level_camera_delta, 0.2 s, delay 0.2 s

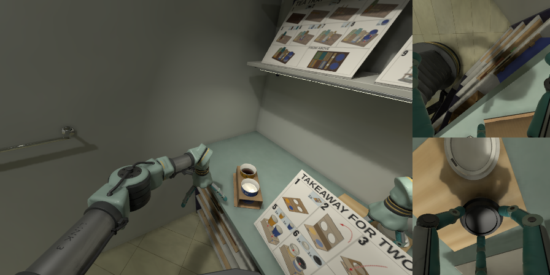R 606 606 286, 0 100 0, -56 0 -83, 69, tips 0 -42 146, 38 22 146, -37 21 146. L -19 622 466, 0 100 1, -16 -1 99, 142, tips 0 109 127, 93 -54 131, -95 -55 129. Base. Camera 655, 0 54 84, 100 0 0

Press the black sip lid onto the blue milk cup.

R438449552500478500485t500507499i488494498m511494498 L500500500t500500501i503498497m500500500 B500500500
